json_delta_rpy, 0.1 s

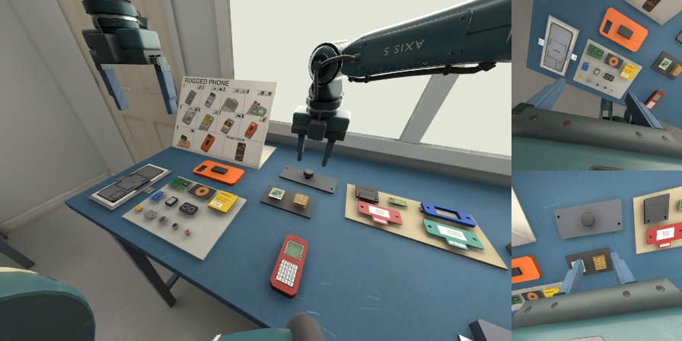R 514 -32 126, 11 -3 -99, -20 -98 0, 50. L 419 327 258, 0 0 -100, 0 -100 0, 110. Base. Head 13 35. Camera 115 21 348, 80 19 -57, 23 -97 0

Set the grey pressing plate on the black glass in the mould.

{"right": {"position": {"x": 21.9, "y": -2.1, "z": -6.4}, "rotation": {"roll": -0.2, "pitch": -0.9, "yaw": -1.9}}}
